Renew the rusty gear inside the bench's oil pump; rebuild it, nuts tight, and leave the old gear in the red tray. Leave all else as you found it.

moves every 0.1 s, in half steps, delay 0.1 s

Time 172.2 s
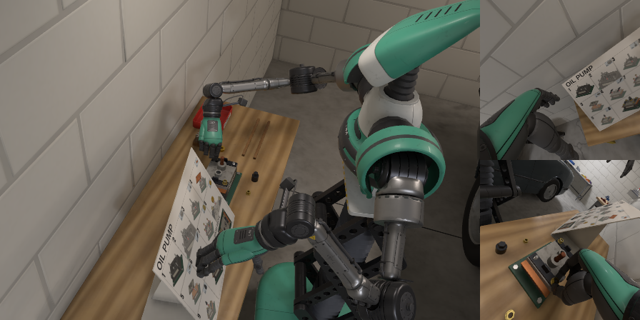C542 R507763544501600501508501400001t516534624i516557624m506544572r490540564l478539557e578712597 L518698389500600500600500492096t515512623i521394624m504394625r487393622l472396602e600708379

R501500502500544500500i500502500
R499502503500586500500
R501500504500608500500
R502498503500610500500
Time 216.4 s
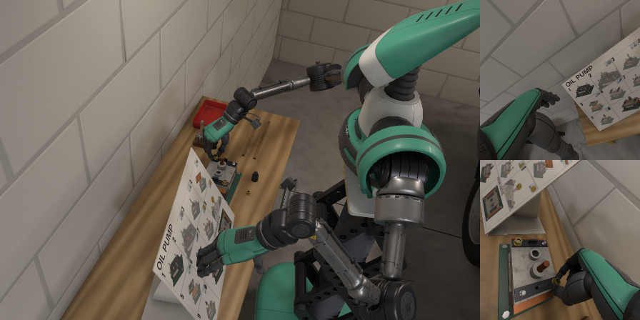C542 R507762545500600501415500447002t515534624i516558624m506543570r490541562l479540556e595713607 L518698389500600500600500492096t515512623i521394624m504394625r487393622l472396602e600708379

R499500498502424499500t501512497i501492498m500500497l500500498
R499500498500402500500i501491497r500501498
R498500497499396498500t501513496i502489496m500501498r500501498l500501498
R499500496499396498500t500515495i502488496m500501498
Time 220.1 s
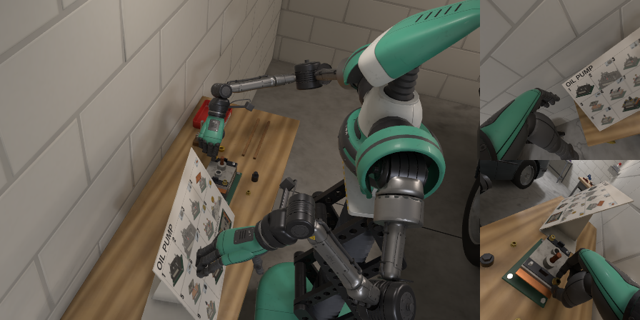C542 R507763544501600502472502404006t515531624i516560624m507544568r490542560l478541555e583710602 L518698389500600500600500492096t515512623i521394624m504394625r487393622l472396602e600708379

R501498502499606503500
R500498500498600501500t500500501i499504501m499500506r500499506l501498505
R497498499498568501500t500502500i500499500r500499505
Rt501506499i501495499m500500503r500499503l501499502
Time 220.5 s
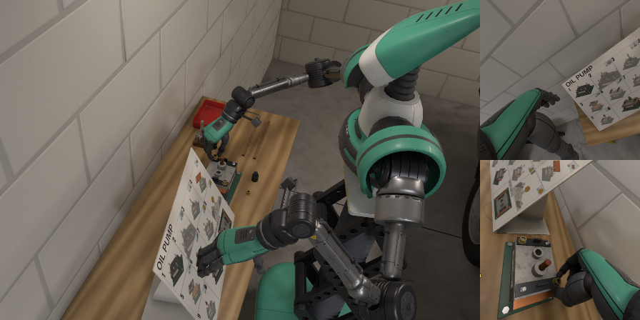C542 R508762544501600500416501446006t515532624i515563625m506543571r490541563l479539557e594711608 L518698389500600500600500492096t515512623i521394624m504394625r487393622l472396602e600708379

Rt501506498m500500499r500500498l500501498
R500500500500494500500t501507498i501495499m500500497l500500498
R500500500500464500500r500500498l500500498
R502500499502426499500m500500498l500500499
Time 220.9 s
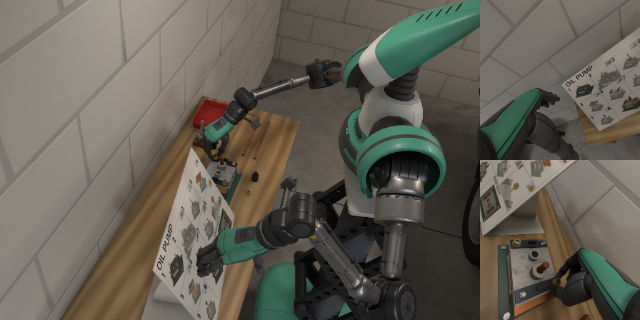C542 R508762544500600500415501448003t515533624i516558624m506544571r490541563l479539557e594711608 L518698389500600500600500492096t515512623i521394624m504394625r487393622l472396602e600708379

R499498498500404500500i500496499r500500499
R499498498500396500500t500506498i500494498l500501499
R501500497500390500500t500508498i501493498m500500498r499501498
R501500497500382500500t499509498i501492498l500501499
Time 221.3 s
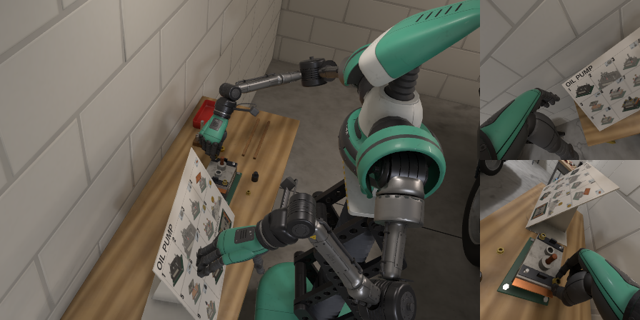C542 R508762544501600502465502406002t516534624i516558624m506544570r490540562l478540556e588709606 L518698389500600500600500492096t515512623i521394624m504394625r487393622l472396602e600708379

R501498497499390498500t500510497i502491497m500500498r500501498l501500498
R502496499499426498500t500512497i502490497m500500498
R502494499500464500500t501514496i502489496r500501498
R503492501t501515496i501488496m500501498l500501499
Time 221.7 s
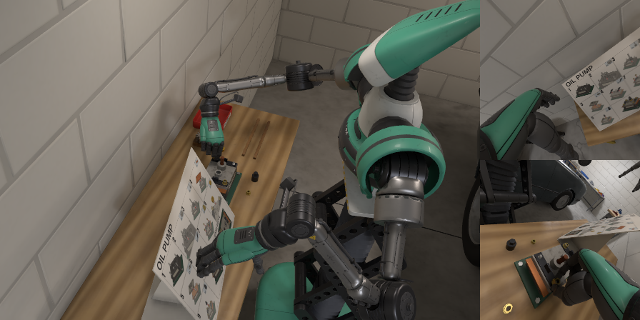C542 R508762544501600501527500404001t515534624i517557625m506544567r490541560l479540554e574708596 L518698389500600500600500492096t515512623i521394624m504394625r487393622l472396602e600708379

R503490501t502516495i502487495r500501498l500501499
R500488500i502486495m500501498r500501498l500501498
R500488500t502508497i502491497m500500497r500501498
R500492500t502507498i501492498
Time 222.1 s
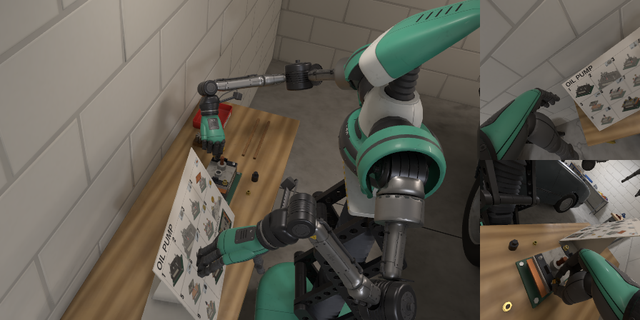C542 R508760544500600501530501405001t514535624i516558625m506545565r490543558l479541552e573707595 L518698389500600500600500492096t515512623i521394624m504394625r487393622l472396602e600708379

Rm500500498r500500498l500500499
hold
hold
R500492500
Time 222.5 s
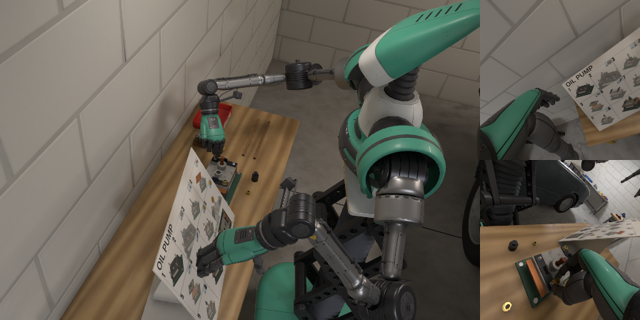C542 R508759544500600501530501404002t515534624i516558625m507545563r490543556l478541551e573707595 L518698389500600500600500492096t515512623i521394624m504394625r487393622l472396602e600708379

R499484503
R499484524499510498500
R500496548499520498500e522490531
R500528567497528499500
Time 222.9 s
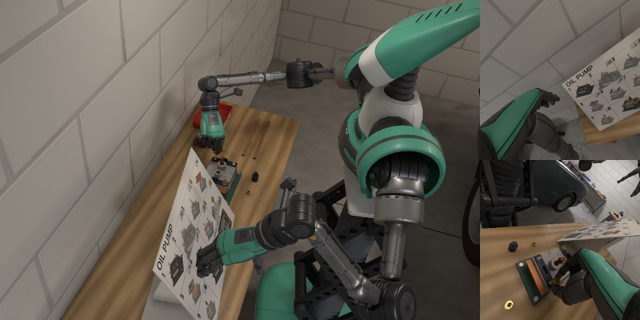C542 R508757547501600501525500403002t515534624i516558625m507545563r490543556l478541551e574706596 L518698389500600500600500492096t515512623i521394624m504394625r487393622l472396602e600708379

R500558574497530499500
R501582571496530498500i501492497
R499584560496526498500i500493497
R500576540499516498500i501492497
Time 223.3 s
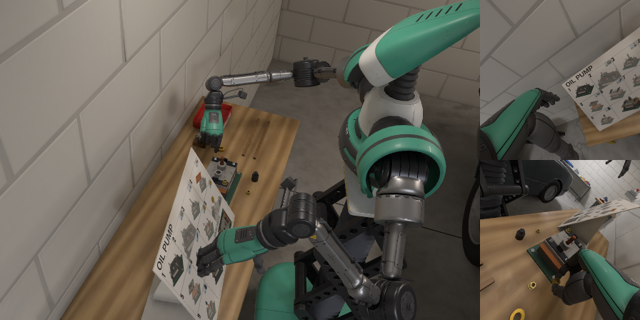C542 R508769561502600498505498400002t515534624i516558625m507545563r490543556l478541551e581708602 L518698389500600500600500492096t515512623i521394624m504394625r487393622l472396602e600708379

R500560522500508500500t502512496i502490496
R500540507501504502500t501510497i501492497
R501524502t501508498i501493498
hold
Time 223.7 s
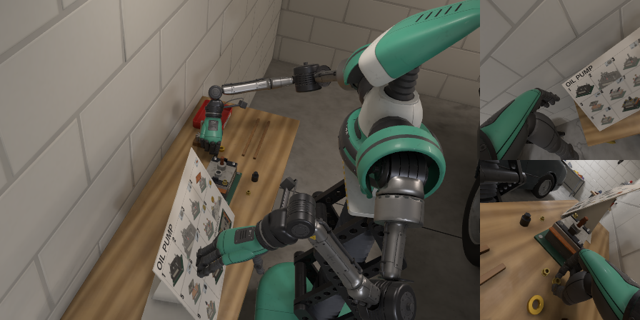C542 R508780565502600498499498400002t515534624i516558625m507545563r490543556l478541551e583712600 L518698389500600500600500492096t515512623i521394624m504394625r487393622l472396602e600708379

Rt501506498i501494498
R500502500t500502499i500498499
Rt500499500i500500499
Ri500501500
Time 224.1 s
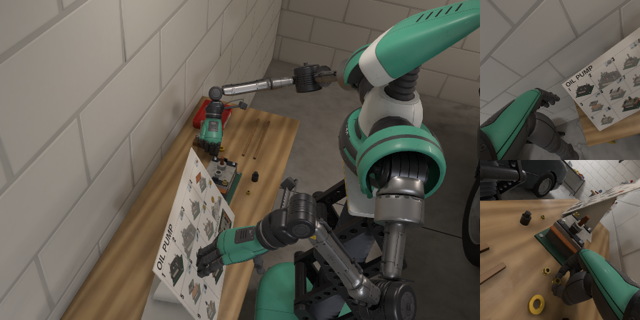C542 R508781565502600498499498400003t515534624i516559625m507545563r490543556l478541551e583712600 L518698389500600500600500492096t515512623i521394624m504394625r487393622l472396602e600708379

Rt500498500i500501500
Rt500497500i500502500
Rt500494500i500504500
Rt500493501
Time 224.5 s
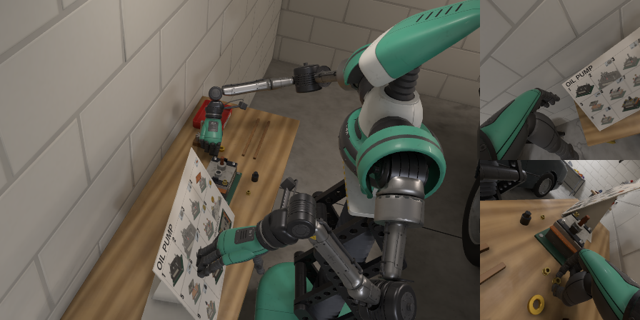C542 R508781565502600498499498400005t515533623i516561625m507545563r490543556l478541551e583712600 L518698389500600500600500492096t515512623i521394624m504394625r487393622l472396602e600708379

Rt500493501i500502500
Rt500494501
Rt500494501
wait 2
R501486502
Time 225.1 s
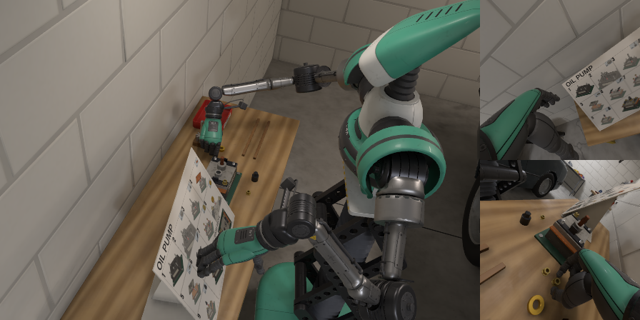C542 R508781565502600498499498400011t515528624i516564625m507545563r490543556l478541551e582712600 L518698389500600500600500492096t515512623i521394624m504394625r487393622l472396602e600708379

R502468499t500497500i499502500m500499512r500498510l501498509
R501446487500506500500t501506499i500497499m500499511l501498508
R504432476500514500500t501515497i501489497m500499506r500499506l501499505e516478528
R507420460500522500500t500502500i499500500m500500503r500500503l500500502e521474532
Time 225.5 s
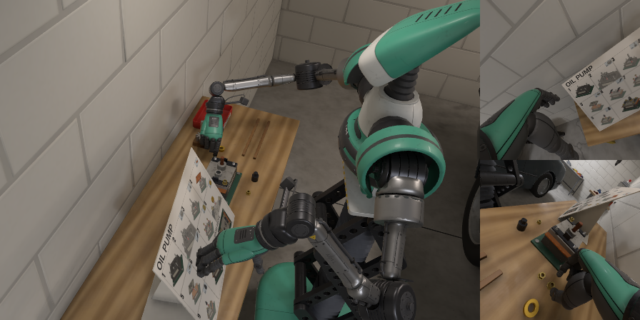C542 R508773563502600498496498400010t515528624i516563625m507544573r490540564l479539558e584710602 L518698389500600500600500492096t515512623i521394624m504394625r487393622l472396602e600708379

R511414447502530499500t500506499i500495499m499500500r499500500l500500499e521474532
R513418432502538499500t499494502i499507502m500500502r500500502l500500501
R515426424501542497500m500500501
R514432419499546498500m500500501r500500501
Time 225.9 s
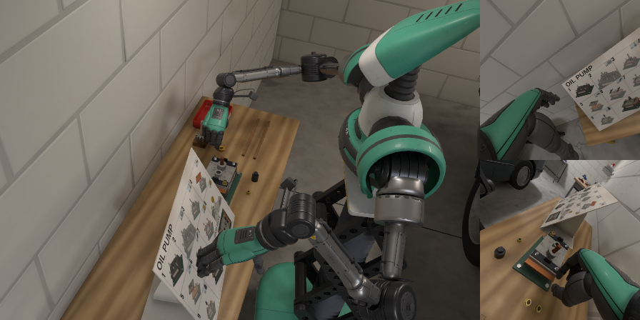C542 R510757552501600499474500403005t515532624i516561625m506543573r490541566l479539559e588705609 L518698389500600500600500492096t515512623i521394624m504394625r487393622l472396602e600708379

R515440416500548500500t500498500
R517466408502552499500
R518494403502556499500
R518528403500554500500
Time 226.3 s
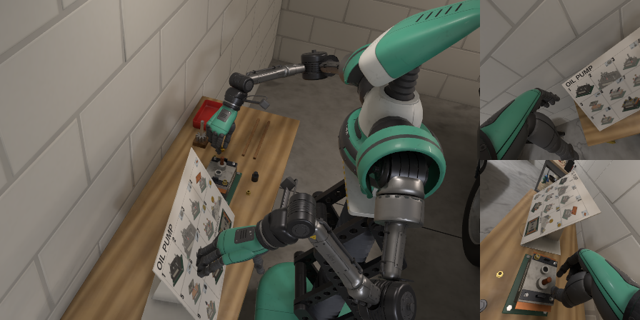C542 R513747534501600500443501418010t515529624i515564625m506543574r490541566l479539559e588704610 L518698389500600500600500492096t515512623i521394624m504394625r487393622l472396602e600708379

R515548414501548502500
R511550433501538502500
R508540454499528503500
R504528476498516501500
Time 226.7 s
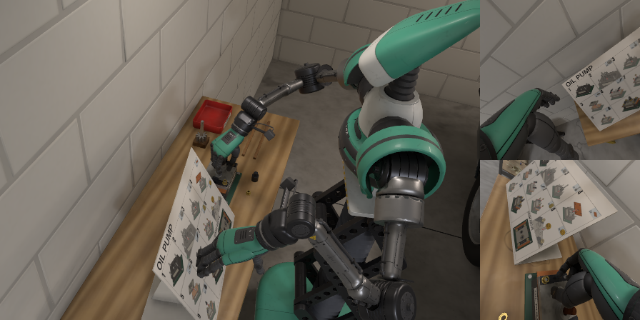C542 R516755518500600501420501439010t515529624i515564625m506543574r490541566l479539559e585712602 L518698389500600500600500492096t515512623i521394624m504394625r487393622l472396602e600708379

R502520492500506500500
R500510500
hold
hold
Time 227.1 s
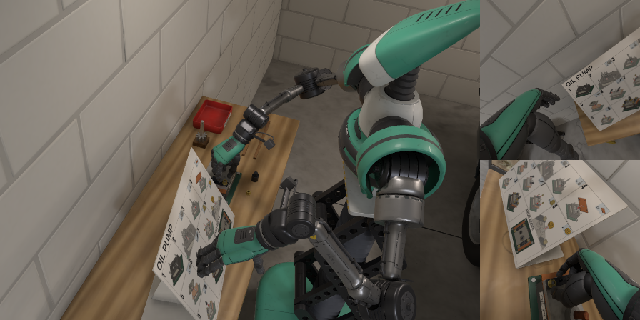C542 R516759516500600500418500443010t515529624i515564625m506543574r490541566l479539559e585716599 L518698389500600500600500492096t515512623i521394624m504394625r487393622l472396602e600708379

hold
R500504500500482500500t500501500i500499500
R499512498500460500500
R497518499500442500500
R499520498500438500500t500503500i500498500
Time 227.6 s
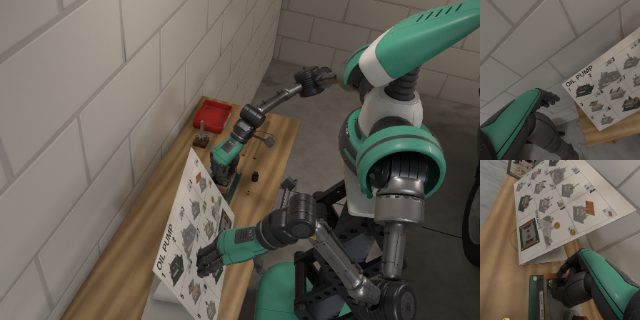C542 R516761516500600501429501429009t515530624i515563625m506543574r490541566l479539559e584714599 L518698389500600500600500492096t515512623i521394624m504394625r487393622l472396602e600708379

R500512500500456500500t500505500i500496500
R500504500500480500500i500496500
Rt500501500i500499500
R502500499500492500500t501505498i501496498m500500499r500500499
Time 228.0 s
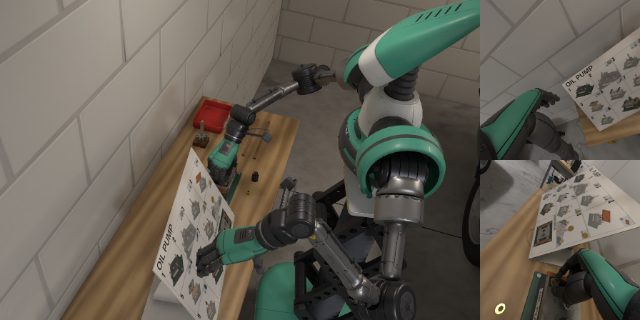C542 R516763516500600501450501414004t515533625i516560625m506543574r490541566l479539559e582712599 L518698389500600500600500492096t515512623i521394624m504394625r487393622l472396602e600708379

R502500499500458500500t502512496i502490496m500500497r500500497l500500498
R501500497500420500500t501510497i501492497
R501498497500398500500t501509497i501492497m500500497r500500497l501500497
R502498496499398498500t500508498i501493498
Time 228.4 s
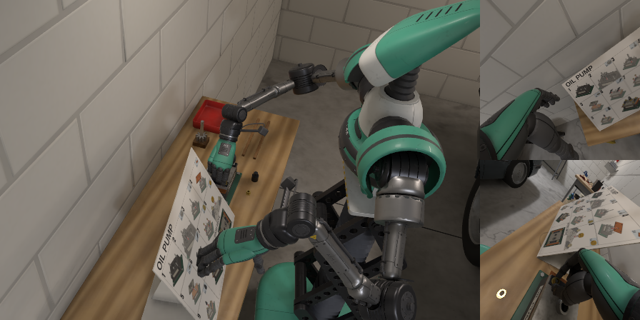C542 R516763516500600501484501401001t516534624i516558624m506544572r490540564l479540557e578711597 L518698389500600500600500492096t515512623i521394624m504394625r487393622l472396602e600708379

R502498496497432499500t500503499i501498499m500500501r500500501l500500501
R501498497498470501500t500499500i500501500
Ri500502500
Rt499500499
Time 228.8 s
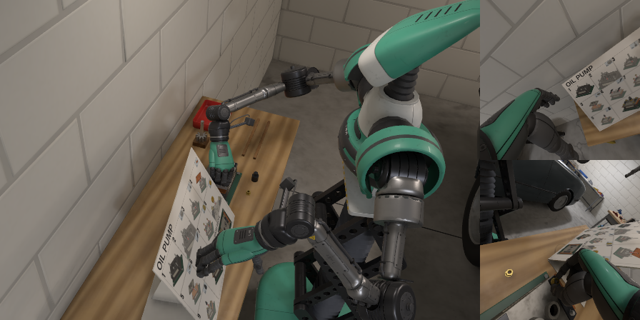C542 R516763515500600500524500403004t517532624i516558624m506544572r490540564l479539558e571710590 L518698389500600500600500492096t515512623i521394624m504394625r487393622l472396602e600708379

hold
hold
Rt499501500
hold
R501500502500506500500t499502500
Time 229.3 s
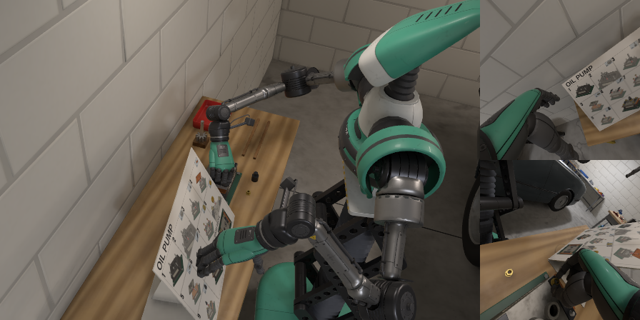C542 R516763515500600500524500403005t516531624i516559624m506544572r490540564l478540558e571710590 L518698389500600500600500492096t515512623i521394624m504394625r487393622l472396602e600708379

R501500502502540499500
R499500503502580499500t499502500
R499500503500602500500
R499500503498604501500t500502500
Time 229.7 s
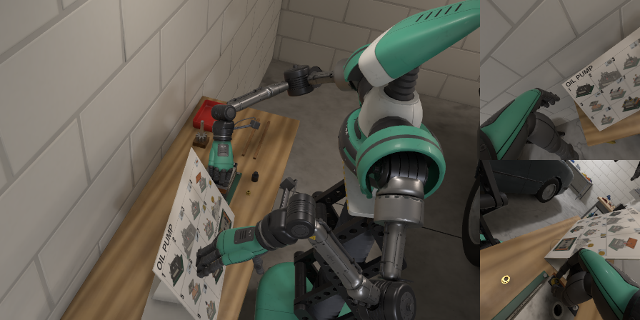C542 R516763515501600502497502400004t515532624i516560624m506544572r490540564l478540558e575711594 L518698389500600500600500492096t515512623i521394624m504394625r487393622l472396602e600708379

R501500502498604501500
R501498502498598501500i499502501m500500502r500500502l500500502
R500498500499566503500t501507498i500496499m500500501r500500501l501500500
Rt502513496i501490497m500500497r500500497l501500498
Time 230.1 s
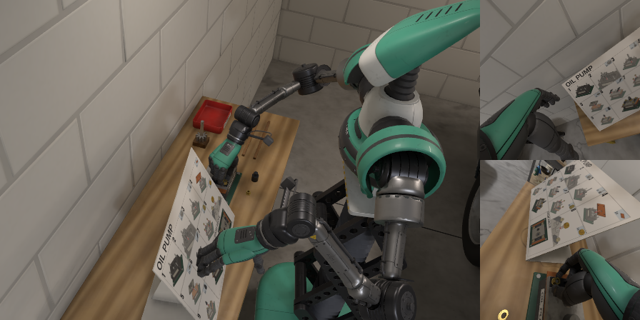C542 R516763516501600500432501427004t514533624i516561625m506544573r490540565l478539558e584713600 L518698389500600500600500492096t515512623i521394624m504394625r487393622l472396602e600708379

Rt503519493i503483493m500500497r500500497
R497500499500492500500i503486495m500500497r500500497l500500497
R499500498502458499500t502516495i502489496m500500497r500500497l500500498
R501500497502422499500t502514496i501492497m500500497l500501498
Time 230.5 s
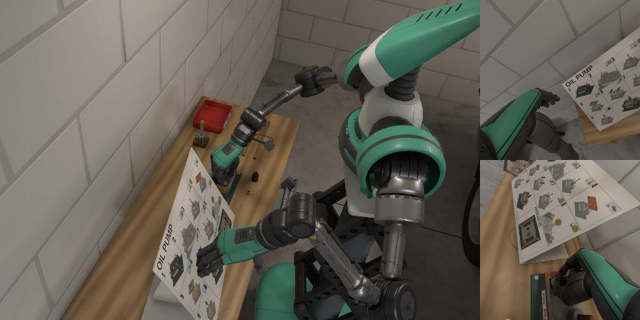C542 R516763516500600500425500434001t515535624i516557624m506544571r490540562l479540556e585714600 L518698389500600500600500492096t515512623i521394624m504394625r487393622l472396602e600708379

R501500497499402498500t502515495i501489496m500500497r500500497l501501498
R498500497499396498500t503517494i502487495m500500497r500501497l500501498
R499500496499394498500t502518494i502486495m500500497l500501498
R502498496498402501500t502514495i502489496l500500499
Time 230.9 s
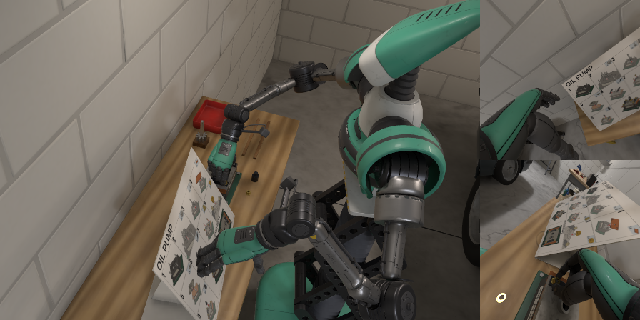C542 R516763516501600501476502403001t515535624i516558624m507544567r490540559l479541553e578709598 L518698389500600500600500492096t515512623i521394624m504394625r487393622l472396602e600708379

R502498496497436499500t500505499i501497499m500500501r500500501l500500501
R501500497500472500500t499500500i500501500m500500502
R502500499500492500500t498500500i500502500r500499501
R502500499500504500500t498500499
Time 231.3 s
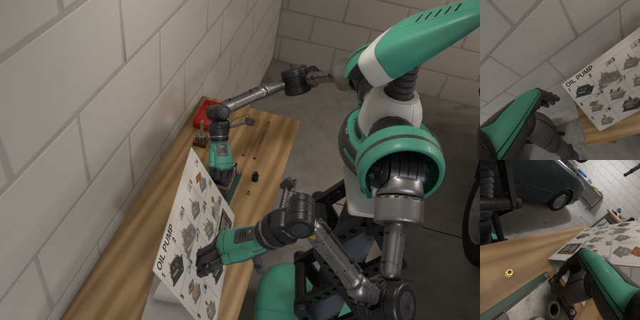C542 R516763515501600500523500403003t517533624i516558624m507544566r490541559l478541553e570709590 L518698389500600500600500492096t515512623i521394624m504394625r487393622l472396602e600708379

R500502500502544499500
R499502503502586499500
R501500504500606500500i500499500
R501498502498606501500e552512540
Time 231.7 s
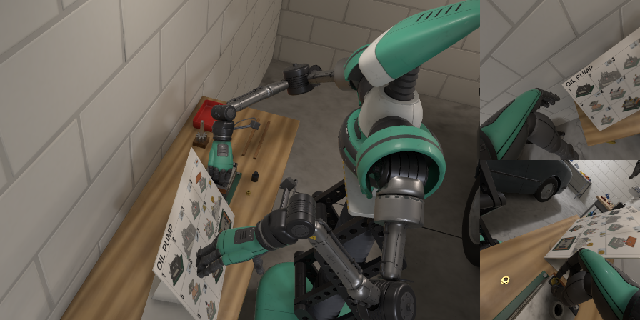C542 R516763516501600502495502400004t515532624i516560624m507544567r490540559l478541554e575709595 L518698389500600500600500492096t515512623i521394624m504394625r487393622l472396602e600708379

R501498502499606503500e549532516
R501498502501604502500t501501500i499502500m499500507r500500507l501498506
R500498500501572502500t502508498i500495499m500499505r500500505l501498504
R498500501501532502500t502514496i501489496m500500501r500501501l500500501
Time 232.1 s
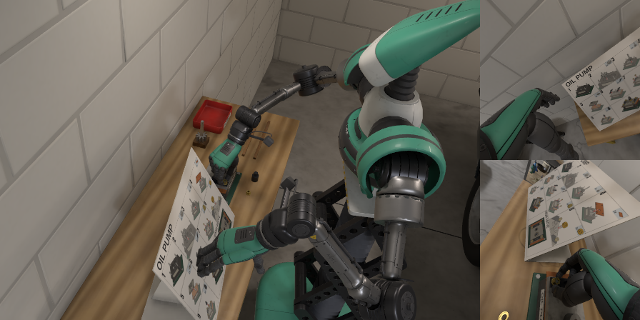C542 R516763516501600501429501429005t514532624i516560624m507544568r490540560l479540555e584714599 L518698389500600500600500492096t515512623i521394624m504394625r487393622l472396602e600708379

Ri502488496m500500497r500500497l500500497
R498500501500494500500t502515495i502489496m500500497r500500497
R499500498500460500500t501512496i501492497m500500497r500500497l501501498
R499500498500422500500t501507498i500497499m500500497r500500497l501501498
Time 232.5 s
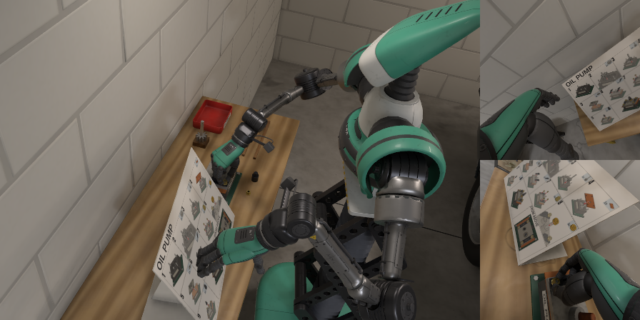C542 R516763516500600501421501439001t515534623i516557624m506544569r491540561l479539555e585716599 L518698389500600500600500492096t515512623i521394624m504394625r487393622l472396602e600708379

R499500498500400500500t501508498m500500497l501501498
R499500498499394498500t501510497i501493498m500500497r499501498l500500498
R499500496499392498500t501512496i502490497m500500497
R499500496497392499500t500511497r500501499
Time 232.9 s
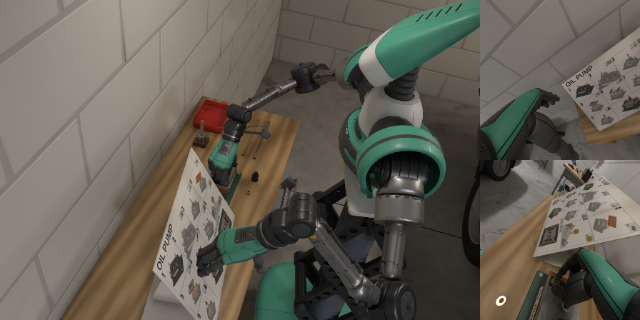C542 R516763516501600502470502405001t516535623i516559624m507544566r490540558l479540553e579710598 L518698389500600500600500492096t515512623i521394624m504394625r487393622l472396602e600708379

R501500497497422499500t500505499i500496499m500500501r501500500
R501500497499462498500t500499500i499501500r501499501l501500501
R502500499i500502500r500499501
R502500499500500500500i500501500
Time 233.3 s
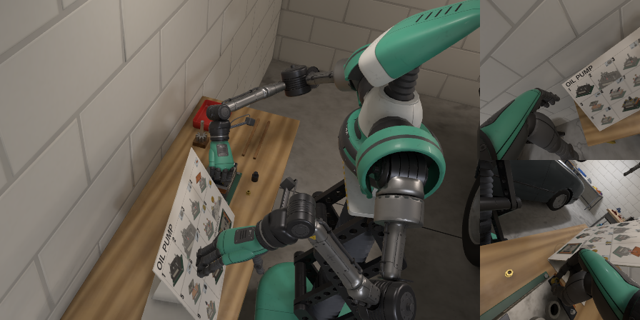C542 R516763516501600501523500403002t516534624i516558624m507544565r491541558l479540552e571709590 L518698389500600500600500492096t515512623i521394624m504394625r487393622l472396602e600708379

R500502500500534500500
R498502501500578500500
R501500502500604500500i500499500
R502498503500606500500
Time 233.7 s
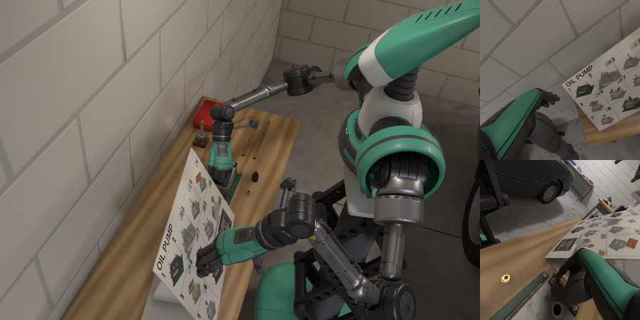C542 R516763515501600501499501400004t516533624i516560624m507544566r491540559l479540553e575710594 L518698389500600500600500492096t515512623i521394624m504394625r487393622l472396602e600708379

R504498502500606500500
R501500502501606502500t500499500i499503501m500500503r500500502l500499502
R500500500499580503500t500505499i500497499m500500508r499500507l500499506
R497498499499540503500t501512497i502489497m500500505r499501504l500499503
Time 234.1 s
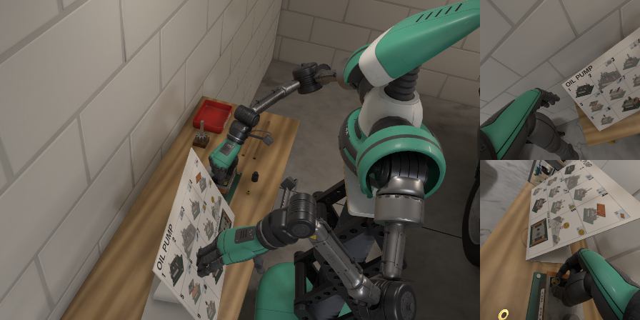C542 R516763516501600501432502427005t515533624i516561625m507544566r491540559l479540554e583713600 L518698389500600500600500492096t515512623i521394624m504394625r487393622l472396602e600708379

Rt502519494i503482493m500501499r499501499l500501499
Rt502512496i502488496m500500497r500500497l501500497
R498500501500472500500t502510497i501491497m500500497r500500497l501501498
R500500500502432499500t501508498i500497499m500500497r500501497l500501498
